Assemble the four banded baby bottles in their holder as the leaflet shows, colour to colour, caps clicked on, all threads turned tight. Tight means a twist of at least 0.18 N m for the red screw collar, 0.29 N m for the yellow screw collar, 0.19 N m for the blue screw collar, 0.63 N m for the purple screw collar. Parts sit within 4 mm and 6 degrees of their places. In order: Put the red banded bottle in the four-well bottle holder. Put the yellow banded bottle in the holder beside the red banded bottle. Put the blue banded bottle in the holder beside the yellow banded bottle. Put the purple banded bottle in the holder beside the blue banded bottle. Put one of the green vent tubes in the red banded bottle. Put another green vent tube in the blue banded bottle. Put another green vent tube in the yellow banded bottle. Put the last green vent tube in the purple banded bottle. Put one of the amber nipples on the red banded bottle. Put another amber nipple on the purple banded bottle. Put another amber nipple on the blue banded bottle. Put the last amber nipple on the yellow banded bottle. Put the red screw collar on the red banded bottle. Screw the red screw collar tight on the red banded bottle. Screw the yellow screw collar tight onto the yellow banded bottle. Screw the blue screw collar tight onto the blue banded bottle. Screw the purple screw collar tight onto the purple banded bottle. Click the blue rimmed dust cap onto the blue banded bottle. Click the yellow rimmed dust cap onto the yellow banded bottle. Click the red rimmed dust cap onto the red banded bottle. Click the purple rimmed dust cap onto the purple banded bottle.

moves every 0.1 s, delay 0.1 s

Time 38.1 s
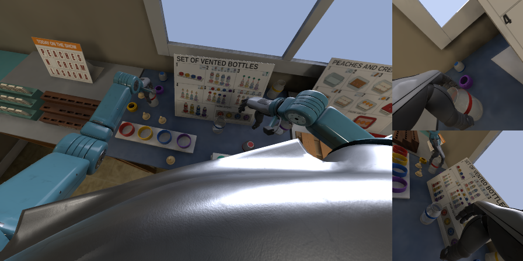C565 R553619317500600500456500590074t515502625i521591626m504591625e619579248 L439642366500600500505500400062t516493625i521415626m504417625e426586271

Lt500497500i500504500m500505500
Lt500497500i500505500m500505500
Lt500497500i500504500m500505500
Lt500501500i500505500m500500499
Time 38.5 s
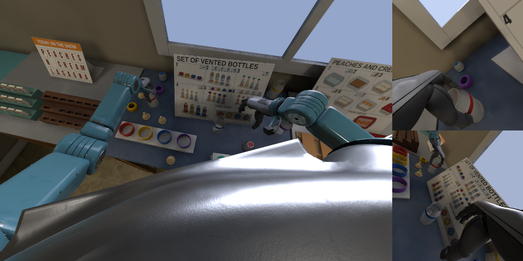C565 R553619317500600500456500590074t515502625i521591626m504591625e619579248 L439642366500600500505500400055t516491625i521420626m504422626e426586271

Li500505500m500499500
Li500506500
Lt500496500i500502500m500502500
Lt500489499i500504499m500504499
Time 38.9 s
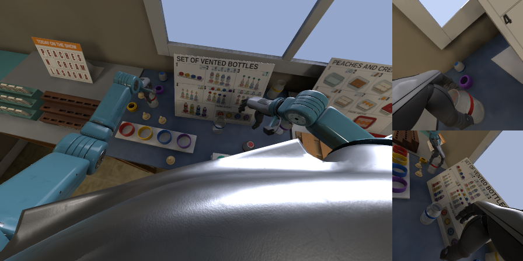C565 R553619317500600500456500590074t515502625i521591626m504591625e619579248 L439642366500600500505500400055t515493625i521425626m504421626e426586271

Lt501482498i500508498m500506498
R502500501 L500497499i500509498m500505499
R514500505501499499500 L498484497t501483498i500512498m500507499
R528500510501497498500 L495471492
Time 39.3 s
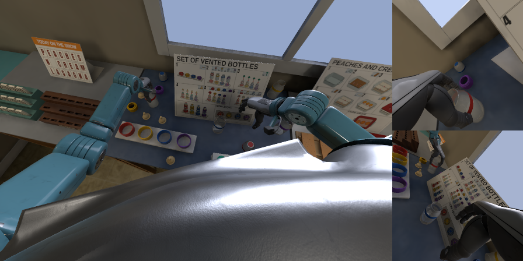C565 R554619318500600500456500590074t515502625i521591626m504591625e619579248 L439641365500600500505500400051t516489624i521424625m504423625e425586270

R540500514501495498500 L487467477i499512498
R547500518502494497500 L478472462
R550500520503494497500 L471480451
R551500521503494496500 L469487447
